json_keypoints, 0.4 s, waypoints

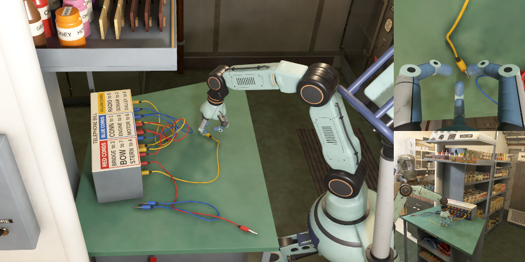R 424 -263 31, 11 -8 -99, 98 -13 12, 28, tips 0 -22 133, 19 11 133, -19 11 132. Base. Camera 534 1001 1112, -4 -76 -65, -100 4 2
{"arm": {"points": [410.5, -253.0, 149.6, 400.5, -259.7, 27.9, 447.8, -265.9, 33.8], "thumb": [0.0, -21.8, 132.6], "index": [18.9, 10.8, 132.9], "middle": [-19.4, 11.2, 132.4]}, "base": [0.0, 0.0, 0.000]}

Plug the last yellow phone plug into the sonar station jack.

{"arm": {"points": [409.3, -250.7, 118.1, 398.5, -257.0, -3.7, 446.1, -265.1, 2.2], "thumb": [0.0, -21.7, 132.6], "index": [18.9, 10.7, 133.0], "middle": [-19.9, 11.3, 132.3]}}
